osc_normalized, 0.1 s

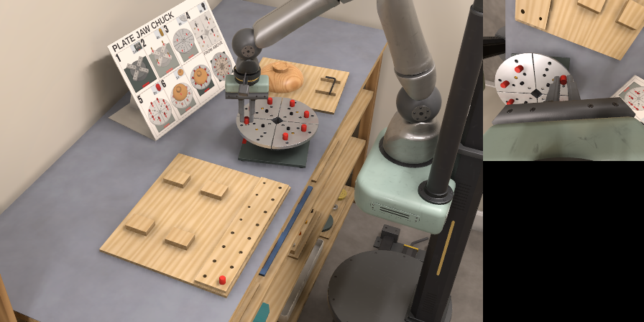R 449 200 145, 0 0 -100, 91 41 0, 13. Base. Camera -141 1509 1205, 32 -69 -65, -91 -42 0

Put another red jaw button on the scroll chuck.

[0.026, -0.077, -0.032, 0.000, 0.000, 0.000, 0.99, 0.000, 0.000, 0.000]
